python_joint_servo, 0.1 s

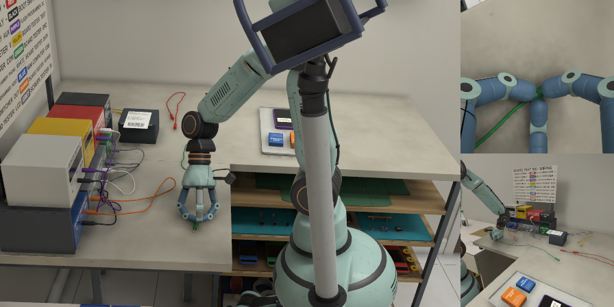R joints -1 -4 136 37 55 -79, 238 128 855, -20 50 -84, 64 72 27, 9, tips 0 -10 132, 13 6 133, -11 8 132. Torso joints 114. Base. Camera -117 1117 1683, 24 -83 -51, -95 -31 6
arm.servo_j([-0.011, -0.073, 2.377, 0.652, 0.966, -1.373])
arm.gripper.move(0.009)
arm.move_thumb(0.000, -0.010, 0.132)
arm.move_index(0.013, 0.006, 0.133)
arm.move_middle(-0.011, 0.008, 0.132)
torso.move(0.114)
base.move(0.000, 0.000, 0.000)

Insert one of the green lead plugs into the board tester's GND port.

arm.servo_j([-0.013, -0.056, 2.387, 0.673, 0.948, -1.400])
arm.gripper.move(0.008)
arm.move_thumb(0.000, -0.008, 0.132)
arm.move_index(0.012, 0.007, 0.133)
arm.move_middle(-0.013, 0.007, 0.133)
